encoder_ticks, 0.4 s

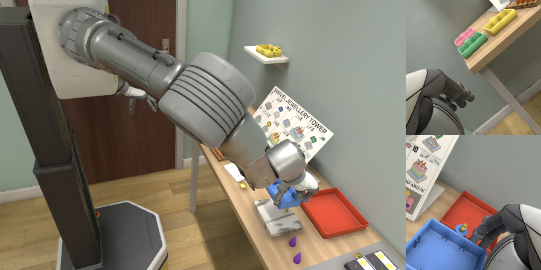R joints 60 87 -108 104 20 -16 95, 565 -485 945, -5 12 -99, 100 -6 -6, 69, tips 11 7 134, 26 92 135, 7 91 135, -11 47 60. L joints -50 11 -12 134 1 -40 0, 245 310 833, 13 5 -99, -99 5 -13, 104, tips 9 10 133, 25 -112 135, 7 -113 135, -11 -113 131. Torso joints 858. Base. Camera 101 -895 1550, 31 75 -58, 94 -33 6
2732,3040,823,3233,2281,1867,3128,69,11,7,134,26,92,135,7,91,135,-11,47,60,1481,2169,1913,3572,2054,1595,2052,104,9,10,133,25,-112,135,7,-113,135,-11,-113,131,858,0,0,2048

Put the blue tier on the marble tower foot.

2587,2972,933,3144,2190,1881,3178,54,14,31,132,25,81,135,7,80,134,-11,47,60,1481,2170,1913,3571,2055,1595,2052,104,9,10,133,25,-112,135,7,-113,135,-11,-113,131,858,0,0,2048
